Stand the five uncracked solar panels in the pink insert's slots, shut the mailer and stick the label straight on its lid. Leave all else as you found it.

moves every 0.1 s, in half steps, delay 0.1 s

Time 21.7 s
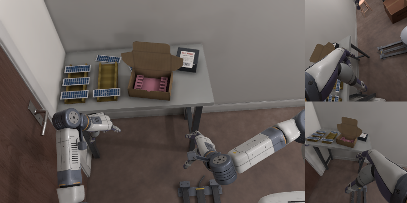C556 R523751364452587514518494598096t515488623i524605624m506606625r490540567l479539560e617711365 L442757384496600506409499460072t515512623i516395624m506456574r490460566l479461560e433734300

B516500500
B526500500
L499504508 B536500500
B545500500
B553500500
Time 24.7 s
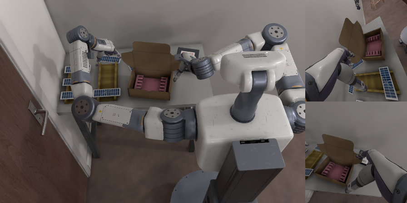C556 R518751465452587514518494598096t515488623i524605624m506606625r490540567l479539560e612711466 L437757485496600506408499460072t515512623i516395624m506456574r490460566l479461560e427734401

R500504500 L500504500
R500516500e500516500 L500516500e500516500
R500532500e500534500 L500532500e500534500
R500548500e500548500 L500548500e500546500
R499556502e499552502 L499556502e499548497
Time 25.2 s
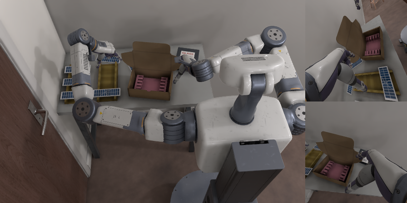C556 R518757465452587514518494598096t515488623i524605624m506606625r490540567l479539560e612717466 L437763485496600506408499460072t515512623i516395624m506456574r490460566l479461560e427740401

R500550500e500546500 L500550500e499544497
R501546498e500544500 L501546498e500544500
R501540498e500542500 L501540498e500542500
R500540500e500542500 L500540500e500542500
R499534502e501538498 L499534502e501542503
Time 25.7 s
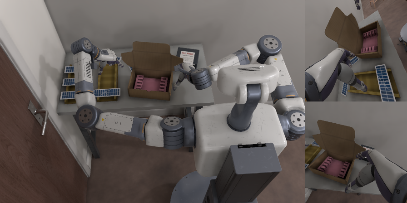C556 R518768465452587514518494598096t515488623i524605624m506606625r490540567l479539560e612726467 L437774485496600506408499460072t515512623i516395624m506456574r490460566l479461560e427749400

R500524500e501528498 L500524500e501534504
hold
R500500500
hold
hold
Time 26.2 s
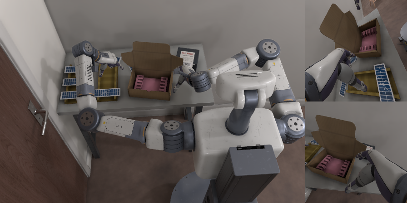C556 R518772465452587514518494598096t515488623i524605624m506606625r490540567l479539560e612732466 L437778485496600506408499460072t515512623i516395624m506456574r490460566l479461560e427755401

hold
R494506500t500504501i500494501m500495500 L499478508503494492500t500496501i500504501
R489510500t500512501i500485501m500488500 L500452519507488487500t500488501i499511501
R485514499t500511501i500486501m500488500 L502428530507486486500t500489501i500512501
R483516500t500513500i500489500m500488500 L505418540507490487500t500488499i500514495
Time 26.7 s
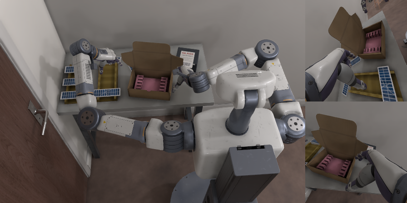C556 R516773465452587514518494598086t515495624i524595626m506598625r490540567l479539560e611732466 L437772488501600509411505455060t515505624i515403625m506456574r490460566l479461560e428755402

R481516500t500512500i500489500m500488500 L510414550505494491500t500490494i500513488
R480516502t500513500i500489500m500488500 L513422558501496496500t500488487
R483516500t500513500i500489500m500488500 L516448567499500502500t500490486
R483516500t500512500i500488500m500488500 L519482572497504508500t500496492i500502495
R481516500t500510500i500495500m500488500 L519532566496508511500t499498499i500503497
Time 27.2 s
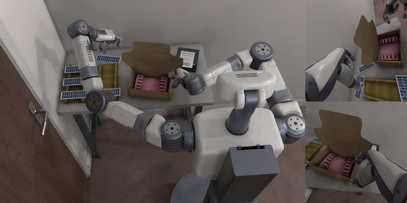C556 R512777465452587514518494598050t515514624i524578626m506580625r490540567l479539560e606735466 L440754502506599511413510452035t516487611i515418613m506456574r490460566l479461560e435748420

R480518502t500508500i500494500m500495500 L515570552496510511500t500496501i501507497m500500498r500499498l500500498
R480518502t500502500m500496500 L509594535496510511500t500499498i500500499m501500500r500499500l500500499
R481516500t500499500i500499500m500499500 L507598524497508509500e507532509
R481516500t500505499i500496499m500495499r500500499l500500499 L505582515497506508500m500500501r500500501l500500501e502526501
R483516500t499500500i500499500m500499500l500501500 L506558508499504504500
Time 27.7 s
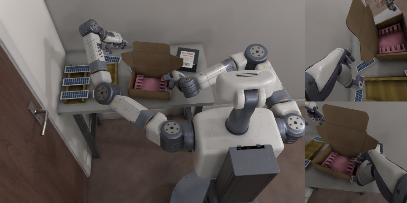C556 R507782465452587514518494598035t515521624i524571626m506571625r490540567l479539560e601738465 L443773513498600507409500459032t515486610i515421610m507456574r490459566l479461559e443750431

R481516500t500506499i500496499m500497499r500500499l500500499 L503532503499502502500
R481516500t500499500i500501500m500501500l500500501e482520496
R481516500e484530498
R483514500e486532497
R487510502
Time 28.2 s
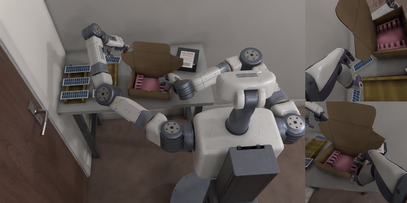C556 R501786465452587514518494598031t515523624i524570625m506570625r490540566l479539560e596743465 L443778514496600506408499460033t515486609i515420610m506456574r490459566l479461560e443753431

R492512499
R494502500
hold
hold
hold
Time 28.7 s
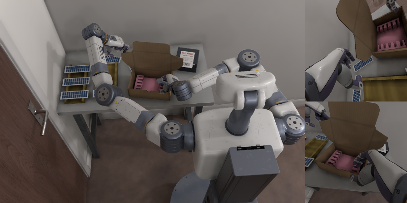C556 R500787465452587514518494598032t515523624i524570625m506570625r490540566l479539560e595745464 L444778514496600506408499460033t515486609i515420610m506456574r490459566l479461560e443754431

R502518501t500503500i500497500m500498500
R502536501499502502500t500504500i500498500l500500499e502536501 Le500500500
R502544501t500503500i500498500l501500500e503560499
R502540501t500505500i500498500m500498500l500500499e503562499
R500528500t500499500i500501500m500501500l501500500e501550496
R500516500t500505499i500497499m500497499l500500499e503532499
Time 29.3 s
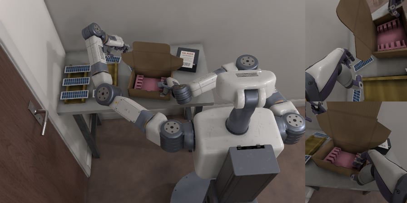C556 R500795465451586514519494598025t515527624i524567625m506568625r490540566l479539559e596754464 L443778514496600506408499460033t515486609i515420610m506456574r490459566l479461560e443753431

Rt500498500i500501500m500500501r500500501l500500501e501514498
Ri500500501m500500501
R500504500t500497501i500501501
Rt500504501i500495500m500495500
Rt500509501i500494500
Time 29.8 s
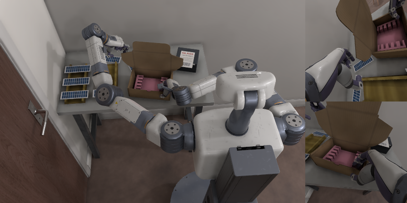C556 R500797465452586514519494598026t515527624i524567626m506567626r490540566l478539560e596759464 L444778513496600506408499460033t515486609i515420610m506456574r490459566l479461560e443754431

Rt500505500i500494500m500494500
Rt500506500i500495500m500494500
Rt500503499i500498499m500498499
Rt501509497i499496498m500497498r500501498l501500498
Rt501513496i499494498m500495497r500500497l501500497
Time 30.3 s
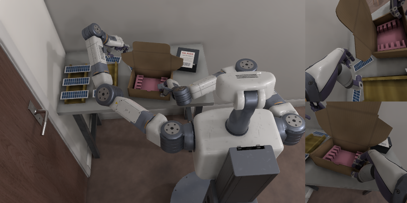C556 R500797465452586515519494598009t515535625i524560625m506559625r490540566l478539560e596759464 L444778513496600506408499460033t515486609i515420610m506456574r490459566l479461560e443754431

Rt501516494i499492498m500493497r500500497
Rt501515495m500494498r500500497l501500497
Rr500500497
Rt501513495i499495498l501500497
Rt501513495i499494498m500495498r500500497
Rl500500498
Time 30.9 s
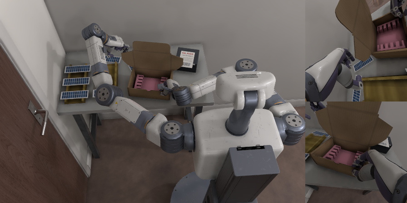C556 R500797465452586514519494598000t516542623i523555624m507555623r490540560l479539554e596759464 L443778513496600506408499460033t515486609i515420610m506456574r490459566l479461560e443754431

Rt501514495r500500497l500500498
Rm499495498
Ri499494498r500501497l500501498
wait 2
R503502503500492500500
R508502507500482500500t501514494i498493497r499501499l500501499
R513502511500476500500
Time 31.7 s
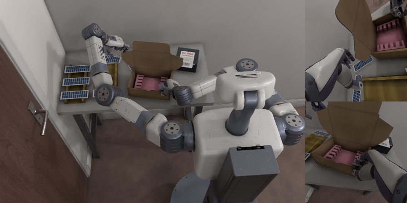C556 R501797465451586512513494599000t516542623i523555625m506555624r490541557l479540551e599759465 L443778513496600506408499460033t515486609i515420610m506456574r490459566l479461560e443754431

R516502514500470500500
R517502517500466500500r500502499l500501500
R517504519500464500500e562488511
R516504521500464500500
R515504522500464500500
